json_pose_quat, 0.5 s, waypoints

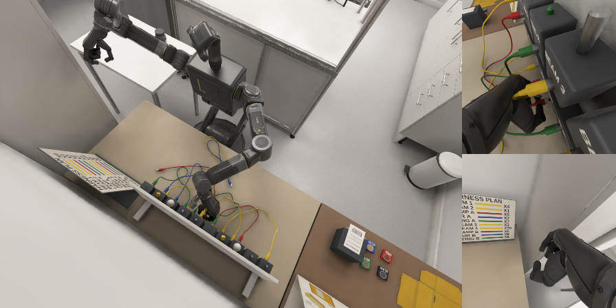R 424 -335 403, 16 23 -96, 82 -57 0, 13, tips 17 27 106, 17 66 108, 6 44 74, -10 40 66, -21 39 59. L 680 343 43, 42 -16 -89, 5 -98 20, 2, tips 16 -34 107, 18 -57 109, 6 -45 63, -10 -43 55, -22 -42 50. Base. Camera 819 459 1105, -42 -15 -89, -51 86 9
{"right": {"position": [0.424, -0.335, 0.403], "rotation": [0.064, -0.877, -0.459, -0.124], "gripper": 0.013, "thumb": [0.017, 0.027, 0.106], "index": [0.017, 0.066, 0.108], "middle": [0.006, 0.044, 0.074], "ring": [-0.010, 0.040, 0.066], "little": [-0.021, 0.039, 0.059]}, "left": {"position": [0.680, 0.343, 0.043], "rotation": [0.095, 0.971, 0.046, 0.213], "gripper": 0.002, "thumb": [0.016, -0.034, 0.107], "index": [0.018, -0.057, 0.109], "middle": [0.006, -0.045, 0.063], "ring": [-0.010, -0.043, 0.055], "little": [-0.022, -0.042, 0.050]}, "base": [0.000, 0.000, 0.000]}

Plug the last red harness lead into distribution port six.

{"left": {"position": [0.691, 0.342, 0.044], "rotation": [0.095, 0.972, 0.046, 0.212], "gripper": 0.000, "thumb": [0.020, -0.055, 0.094], "index": [0.023, -0.036, 0.094], "middle": [0.006, -0.045, 0.062], "ring": [-0.010, -0.043, 0.056]}}
